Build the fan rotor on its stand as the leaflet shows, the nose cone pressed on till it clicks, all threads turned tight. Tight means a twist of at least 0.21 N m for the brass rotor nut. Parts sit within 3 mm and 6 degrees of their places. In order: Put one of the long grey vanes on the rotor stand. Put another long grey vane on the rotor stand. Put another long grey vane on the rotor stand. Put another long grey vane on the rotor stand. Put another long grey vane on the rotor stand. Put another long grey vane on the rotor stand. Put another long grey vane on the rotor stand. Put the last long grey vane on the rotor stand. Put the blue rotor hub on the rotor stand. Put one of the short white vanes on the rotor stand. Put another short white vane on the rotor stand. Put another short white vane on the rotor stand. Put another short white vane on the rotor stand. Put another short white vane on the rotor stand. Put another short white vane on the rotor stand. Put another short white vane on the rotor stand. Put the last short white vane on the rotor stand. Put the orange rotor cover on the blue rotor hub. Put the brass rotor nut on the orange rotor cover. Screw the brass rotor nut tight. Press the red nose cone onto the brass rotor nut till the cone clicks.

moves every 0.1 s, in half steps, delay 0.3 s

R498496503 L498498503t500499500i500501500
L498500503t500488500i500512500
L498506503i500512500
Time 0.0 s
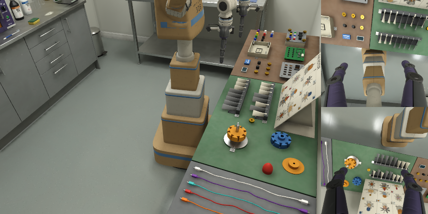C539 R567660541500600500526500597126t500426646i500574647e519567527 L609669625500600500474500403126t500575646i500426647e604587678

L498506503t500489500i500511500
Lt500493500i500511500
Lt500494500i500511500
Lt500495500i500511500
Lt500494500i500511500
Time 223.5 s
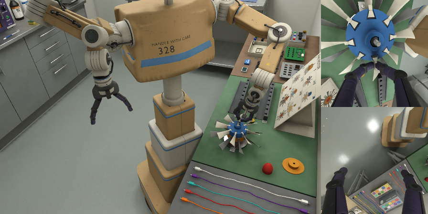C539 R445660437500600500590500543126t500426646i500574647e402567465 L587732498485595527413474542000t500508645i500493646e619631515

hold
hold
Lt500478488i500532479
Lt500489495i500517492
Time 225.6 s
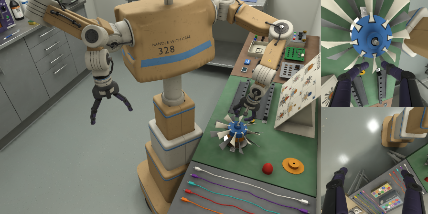C539 R445660437500600500590500543126t500426646i500574647e402567465 L588725496485595527413475542044t500532646i500471647e620625515

L501494503
hold
hold
hold
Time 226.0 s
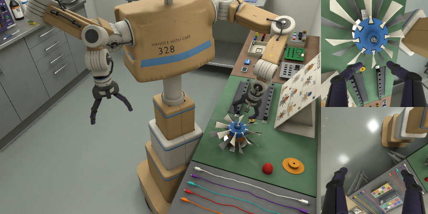C539 R445660437500600500590500543126t500426646i500574647e402567465 L588721496485595527413474542057t500537646i500463646e621623515

B500500495
B500500483
B500500468
B500500453
B500500442
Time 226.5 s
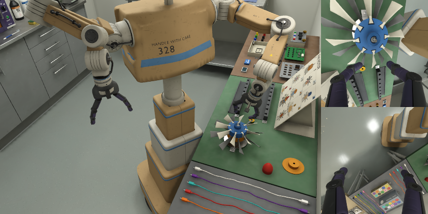C539 R444660437500600500591500542126t500426646i500574647e401567467 L588721495485595527414474543057t500537646i500463646e620623513

B500500434
B500499430
B500499433
B500500438
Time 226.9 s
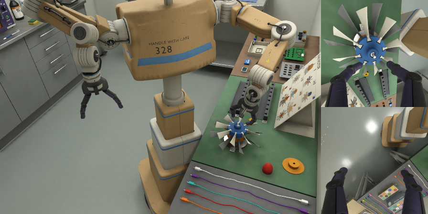C539 R429660447500600500596500528126t500426646i500574647e390567485 L580721483490595529421474556057t500537646i500463646e614623493

B500500447
B500500460
B500500477
hold
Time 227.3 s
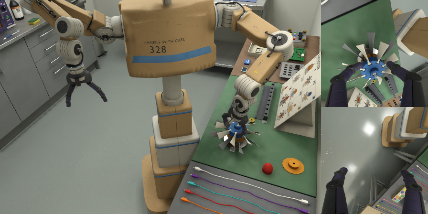C539 R414660461500600500599500511126t500426646i500574647e383567502 L569721470495595531432474569057t500537646i500463646e606623478

hold
hold
hold
hold
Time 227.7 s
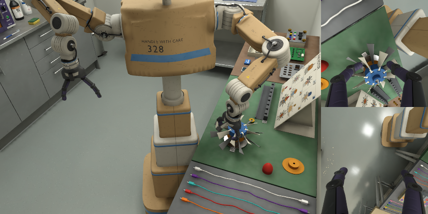C539 R408660469500600500600500503126t500426646i500574647e380567512 L563721465497595531438474574057t500537646i500463646e601623469

L506498501500492500500
L512498500498484499500
L521498496498470499500
L532498493499454497500
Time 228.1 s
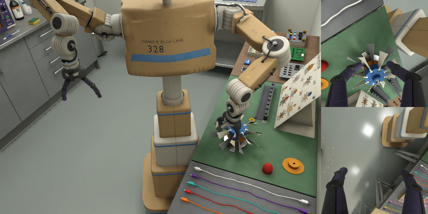C539 R408660469500600500600500503126t500426646i500574647e380567512 L563721465497595531437474573057t500537646i500463646e601623470

L543498490499436497500
L551498487498422495500
L559498485499412493500
L562498484501404494500
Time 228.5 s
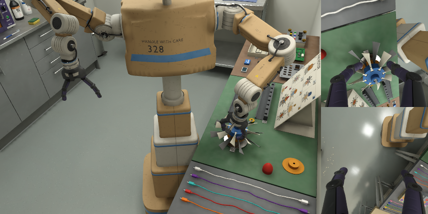C539 R408660469500600500600500503126t500426646i500574647e380567512 L570721463489595528415476547057t500537646i500463646e610624475

L563498485501400494500
L564498484501400494500
L563498483503400495500
L563498483505398496500
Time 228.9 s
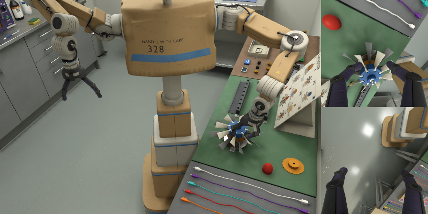C539 R409660469500600500600500503126t500426646i500574647e380567512 L581721459479596518402480490057t500537646i500463646e621625483

L560498483506400497500
L559498485505402498500
L561498482505398498500
L561498482507398499500
